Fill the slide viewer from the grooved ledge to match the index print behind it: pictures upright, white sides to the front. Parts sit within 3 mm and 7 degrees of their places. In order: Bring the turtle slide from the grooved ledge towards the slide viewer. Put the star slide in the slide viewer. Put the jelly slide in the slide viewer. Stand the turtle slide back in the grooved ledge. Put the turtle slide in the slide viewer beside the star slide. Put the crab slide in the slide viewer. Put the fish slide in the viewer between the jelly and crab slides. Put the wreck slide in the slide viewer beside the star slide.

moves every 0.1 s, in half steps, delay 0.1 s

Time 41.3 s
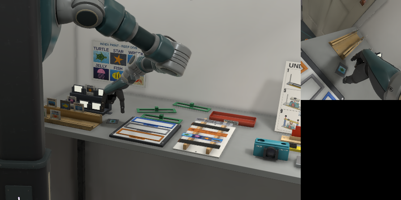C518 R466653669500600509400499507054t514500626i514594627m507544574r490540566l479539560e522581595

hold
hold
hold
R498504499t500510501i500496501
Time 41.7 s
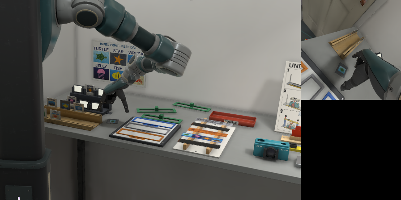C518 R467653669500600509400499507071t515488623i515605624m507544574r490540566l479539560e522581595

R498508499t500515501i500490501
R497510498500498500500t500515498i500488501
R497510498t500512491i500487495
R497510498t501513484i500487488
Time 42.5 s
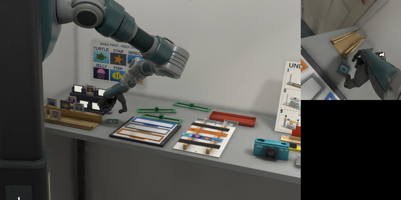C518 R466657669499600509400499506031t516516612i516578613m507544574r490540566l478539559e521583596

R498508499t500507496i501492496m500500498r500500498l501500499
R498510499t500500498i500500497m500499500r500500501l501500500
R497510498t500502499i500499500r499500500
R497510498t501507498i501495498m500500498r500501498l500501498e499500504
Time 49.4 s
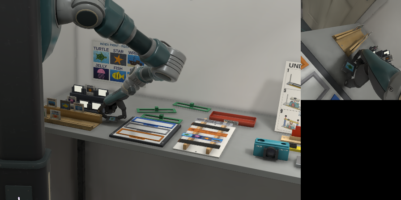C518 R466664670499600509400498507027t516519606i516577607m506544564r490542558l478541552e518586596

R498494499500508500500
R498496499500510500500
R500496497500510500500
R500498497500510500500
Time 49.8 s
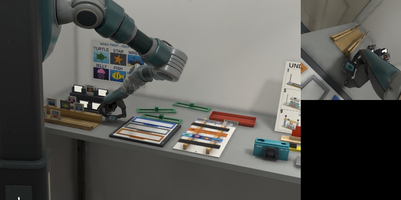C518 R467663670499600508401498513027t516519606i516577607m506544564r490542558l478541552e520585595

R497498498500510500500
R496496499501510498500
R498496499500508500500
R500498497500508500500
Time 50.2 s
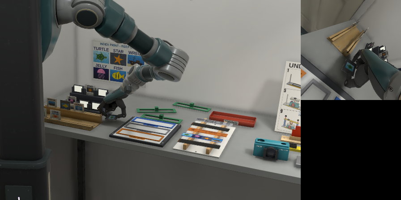C518 R466662670500600508402499520027t516519606i516577607m506544564r490542558l478541552e521584594

R498498499502510501500
R497496498500514500500
R498494499500518500500
R498494499501526498500
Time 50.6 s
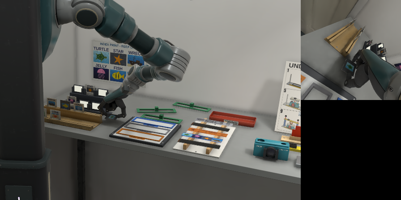C518 R467662670501600508404498529027t516519606i516577607m506544564r490542558l478541552e522584593

R497494498501532498500
R497492498500534500500
R497492498500536500500
R497494498500536500500
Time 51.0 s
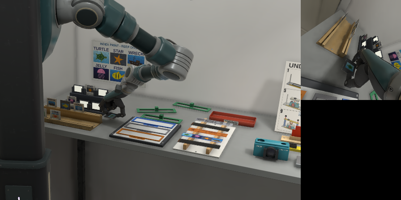C518 R467661670503600508413499550027t516519606i516577607m506544564r490542558l478541552e524583590

R497494498500536500500
R497492498500536500500
R498492499500536500500
R497492498500536500500
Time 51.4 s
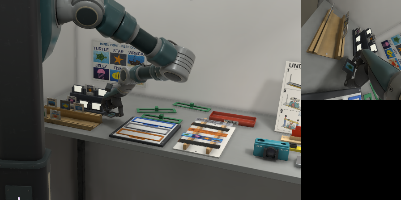C518 R467659670505600506429499571027t516519606i516577607m506544564r490542558l478541552e525583587

R496492499501536498500
R494494501501536498500
R496498502500536500500
R495500504500536500500
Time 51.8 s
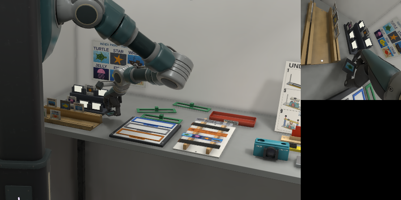C518 R466658670506600505450499587027t516519606i516577607m506544564r490542558l478541552e523587583

R495502504501536498500e477530490
R493502502501536498500
R496502502500536500500
R496504499500536500500
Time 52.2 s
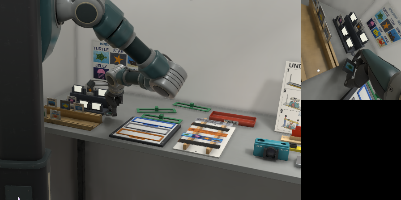C518 R466659671507600503475499597027t516519606i516577607m506544564r490542558l478541552e518594580

R497504500501536498500
R496506499501536498500
R497504500501536498500
R498506499500536500500
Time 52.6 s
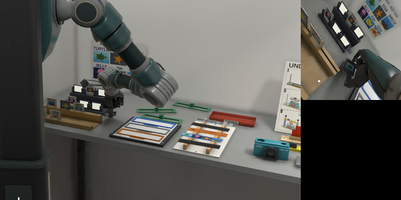C518 R465660671508600501501499600027t516519606i516577607m506544564r490542558l478541552e511601579

R498506499500536500500
R497506498501534498500
R497504498501530498500
R498504499500524500500
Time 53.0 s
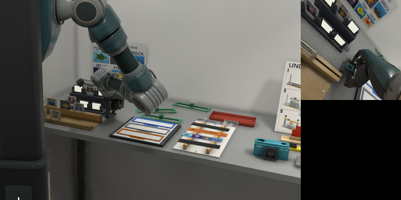C518 R465661671508600499527499596027t516519606i516577607m506544564r490542558l478541552e503607578

R498504499500516500500
R498508499498508499500
R500510497
R498506499
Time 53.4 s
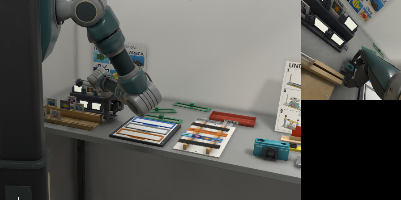C518 R465663671507600497537500593027t516519606i516577607m506544564r490542558l478541552e499610578

R497502498
hold
R498500499
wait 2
R498500499502500501500
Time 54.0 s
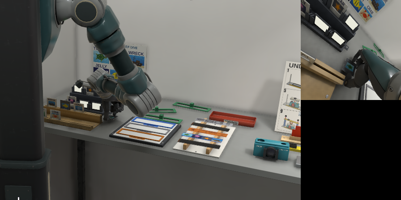C518 R465664671508600497536500593027t516519606i516577607m506544564r490542558l478541552e498610579

R497504498504500505500e512496494
R498506496507498508500
R500508497507498508500
R500510497505500506500
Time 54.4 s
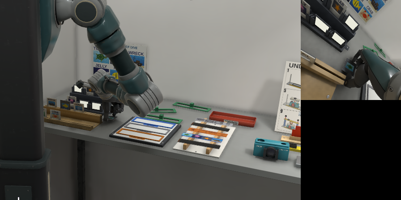C518 R465665671504600500536499593027t516519606i516577607m506544564r490542558l478541552e500610578

R497510498504500505500
R497510498
R498510499500500500500
R500510497
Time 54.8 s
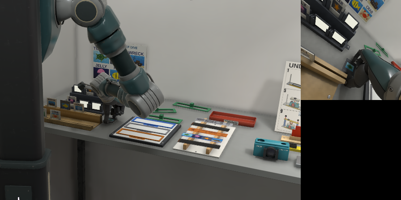C518 R465667671500600502536498593027t516519606i516577607m506544564r490542558l478541552e500610576

R498498499
hold
hold
hold
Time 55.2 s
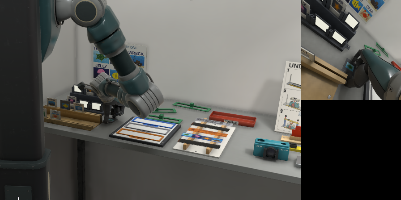C518 R465667671501600502536498593027t516519606i516577607m506544564r490542558l478541552e500610576

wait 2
R500498497t500502500i500497499
Rt500500499i500499500
Rt499499500i500501500
Rt499498500i499502501
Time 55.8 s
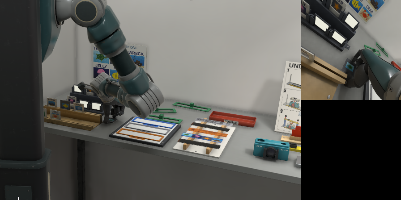C518 R465667671501600502536498593027t516519606i516576607m506544564r490542558l478541552e500610576

R498498499t500498501i500503502
R498496499t500497502i500501501m500499504r500500503l500499503
R498490499m500500506r500500504l500499504
R498482499m500500506
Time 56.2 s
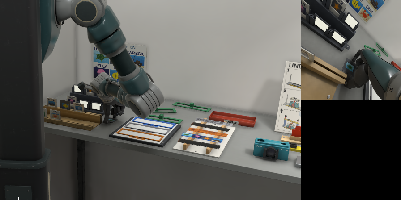C518 R465667671501600502536498593030t516517607i516579609m506544565r490542558l478541553e500610576

R497472498m500500505r500500503l501499504
R497466498
R498466499m500500503r500500502
R498470499r500500502l500500502
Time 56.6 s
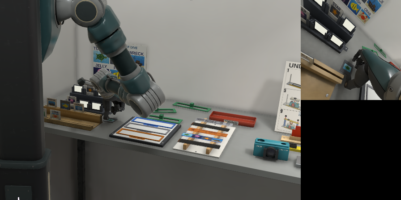C518 R465662671501600502536498593031t515515608i516579609m506544572r490541563l479539558e501609576

R498482499
Rr500499501
Rr500499501
hold
R498498499
R498490499t500503500i500497500m500500499l500500499
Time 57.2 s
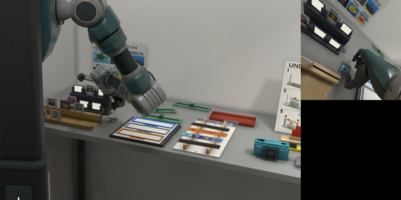C518 R465658671501600502536498593031t515515608i516579609m506544574r490540566l479539560e502609576

R500482497500498500500t500500499i499500500m501500500l501500500
R500484497502494501500t500502500i500498500m500500499l500500499
R498490499500490503500t500504500i500496499m500500497r500500497l500500498
R498494499500484503500t500499499i500501499m500500501r500500501l500500501
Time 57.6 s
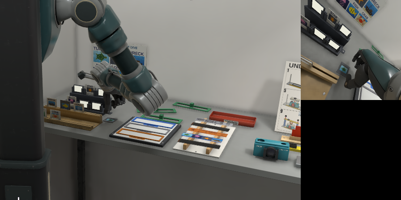C518 R465655671500600502534498594029t515516608i516577609m506544574r490540566l479539559e504608576

R498492499502478504500l500500501
R500490497501472506500m500500502
R500488497501468506500
R501488498500466507500
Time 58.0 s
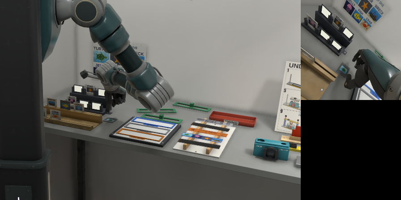C518 R465654671497600503519498598030t516516607i516578608m506544574r490540566l478539560e509604576

R498490499500464507500e545456507
R499492502500464507500
R500494503500466507500
R499498504498466509500
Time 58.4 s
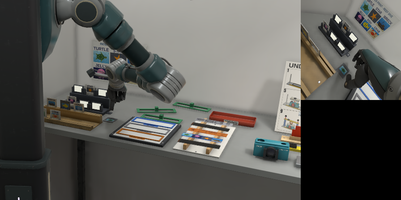C518 R465652671492600501493498600030t516516607i516578608m506544574r490540566l478539560e517596577

R499504504498466509500
R500506507498466506500
R499508504498466506500
R498508503497466508500
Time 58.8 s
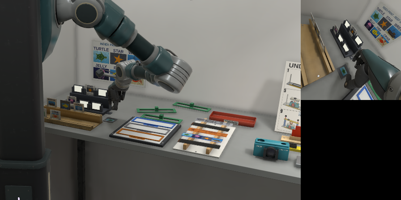C518 R465653672487599497469499595030t516516607i516578608m506544574r490540566l478539560e522589581

R499510502497466508500
R500508503496466505500
R499508502496464505500
R496508502495464506500
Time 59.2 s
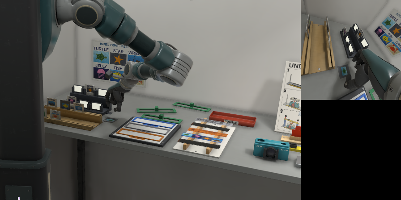C518 R465655673484598491446499584030t516516607i516578608m506544574r490540566l478539560e523586587

R494510501495466506500
R497510500496466505500
R497508500495464504500
R497508500495464504500
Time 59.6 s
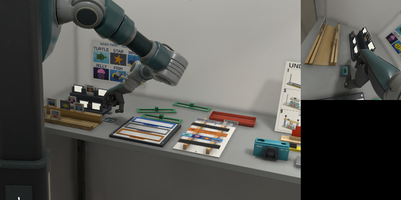C518 R465657674483597484427499568030t516516607i516578608m506544574r490540566l478539560e519588593

R497508500495466504500
R497510500495468504500
R496508499494470501500
R497510498497478500500
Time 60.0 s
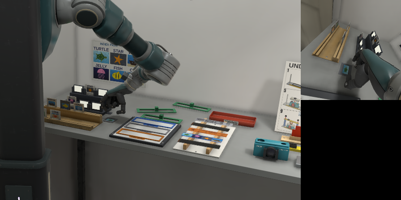C518 R465659674485596476412498548030t516516607i516578608m506544574r490540566l478539560e512590600

R500512497497488500500
R498512496497494500500
R498510499
R498508499
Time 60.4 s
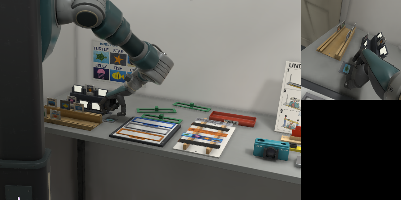C518 R465662674488595472407499537030t516516607i516578608m506544574r490540566l478539560e508590605

hold
hold
hold
R498502496501500498500
R497506498501500496500
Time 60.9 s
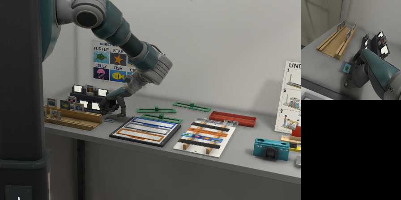C518 R465663674488595472407499537030t516516607i516578608m506544574r490540566l478539560e507591605

R497508498499500494500
R497506498499500494500
R497508498
R497508498
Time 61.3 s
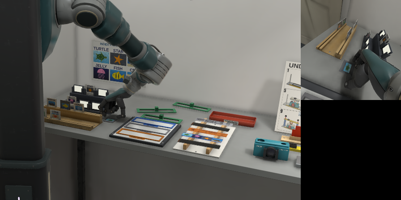C518 R465665674491596472407502537030t516516607i516578608m506544574r490540566l478539560e507591606

R497508498
R497508498
R497508498
R498508496
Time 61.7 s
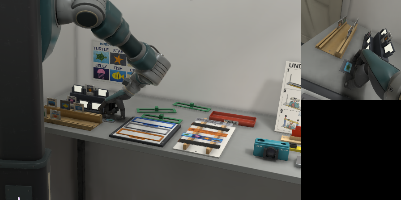C518 R464667674491596472407502537030t516516607i516578607m506544574r490540566l478539560e506592606

R500498497
hold
hold
hold
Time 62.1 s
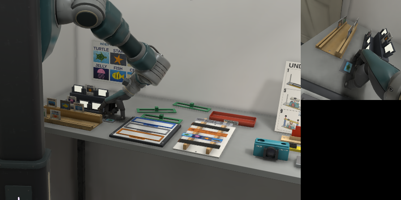C518 R464667674491596472407502537030t516516607i516578607m506544574r490540566l478539560e506592606

hold
hold
hold
R498500496
R498502496
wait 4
R500502497502500501500i500501501
R500502497500500503500
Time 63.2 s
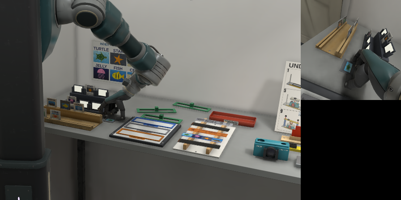C518 R464667674491596472407502537030t516516607i516578607m506544574r490540566l478539560e506592606

hold
R497504498500500500500
hold
hold
Rt501503500i500496501
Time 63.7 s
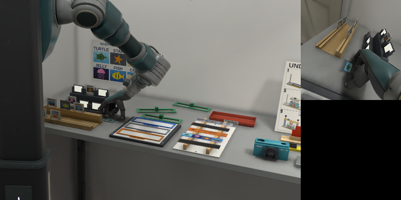C518 R464667674490596473407501537030t516516607i516578607m506544574r490540566l478539560e506592606

R498502496t500505499i500495500
hold
Rt500501500i500499500
R500502497t500503499i500497499m500500499r500500499l501500499
Rt500504499i500496499m500500497r500500497l501500497
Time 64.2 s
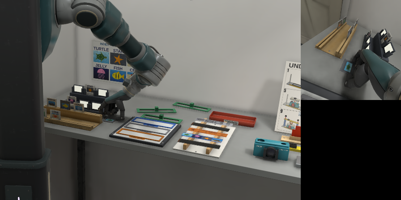C518 R464667674489596473407500537027t516518607i516576607m506544574r490540566l478539560e506592606

R500502497
Rm500500497r500500497l500500497
Rm500500497r500500497
Rm500500497l500500498
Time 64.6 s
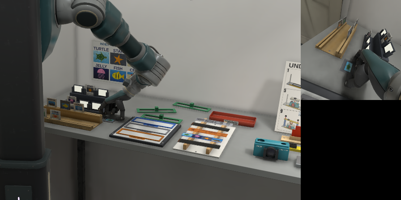C518 R464667674490596473407500537027t516518607i516576607m506544571r491540563l479539556e506592606

Rm500500497r499500497l500501498
hold
Rm500500497r500501498l500501498
hold
hold
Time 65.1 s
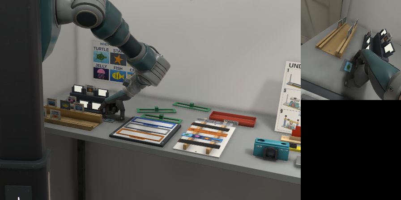C518 R464667674490596473407500537027t516518607i516576607m506544567r490540559l478540553e506592606

Rm500501499r500501499l500501499
R500500497
hold
R500498497
R500496497
hold
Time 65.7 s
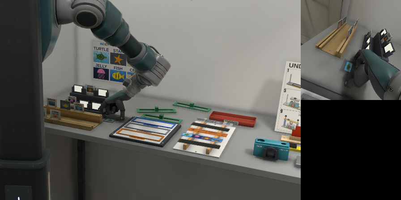C518 R465667674490596473407501537027t516518607i516576607m506545565r490542558l478541552e506592605

R497494498
R496490499
R498488499
R498488499
